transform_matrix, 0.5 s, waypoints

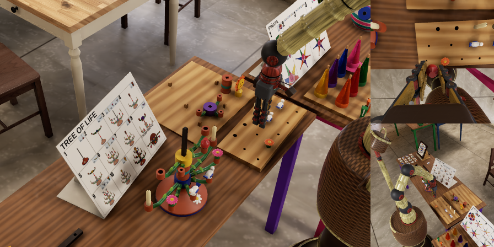R 407 176 195, 1 -2 -100, 17 -98 2, 26. Base. Camera -285 1311 1387, 49 -53 -69, -71 -71 4
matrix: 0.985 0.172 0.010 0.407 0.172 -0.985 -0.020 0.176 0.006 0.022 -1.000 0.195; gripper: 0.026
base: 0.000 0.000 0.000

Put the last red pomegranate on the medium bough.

matrix: 0.985 0.171 0.002 0.389 0.171 -0.985 -0.014 0.372 0.000 0.014 -1.000 0.250; gripper: 0.018
